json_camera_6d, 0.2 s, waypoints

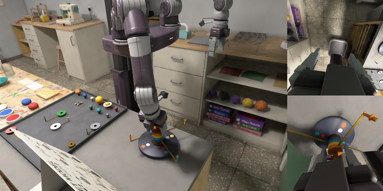R 53 142 795, 21 65 73, -88 -20 43, 58. L 371 -227 995, 6 85 52, -67 42 -62, 94. Base. Camera 621, -6 -86 -51
{"right": {"position": [0.053, 0.142, 0.795], "rotation": [-0.428, 0.732, -0.530, -0.880, -0.203, 0.430], "gripper": 0.058}, "left": {"position": [0.371, -0.227, 0.995], "rotation": [0.742, 0.311, -0.594, -0.668, 0.416, -0.616], "gripper": 0.094}, "base": [0.000, 0.000, 0.000]}

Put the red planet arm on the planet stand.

{"right": {"position": [0.053, 0.136, 0.791], "rotation": [-0.427, 0.732, -0.530, -0.880, -0.203, 0.429], "gripper": 0.058}, "left": {"position": [0.371, -0.227, 0.995], "rotation": [0.742, 0.310, -0.595, -0.668, 0.416, -0.617], "gripper": 0.094}, "base": [0.000, 0.000, 0.000]}
